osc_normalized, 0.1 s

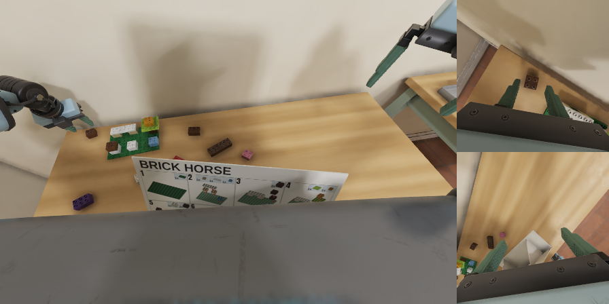R 400 -340 352, 0 0 -100, -65 -76 0, 110. L 602 534 66, 26 12 -96, 44 -90 1, 51. Base. Head -3 60. Camera 182 -3 549, 49 -3 -87, -5 -100 0

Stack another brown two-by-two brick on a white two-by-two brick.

[0.000, 0.000, 0.000, 0.000, 0.000, 0.000, -1.00, 0.001, -0.003, -0.020, 0.000, 0.000, 0.000, 0.08, 0.000, 0.000, 0.000, 0.000, 0.000]
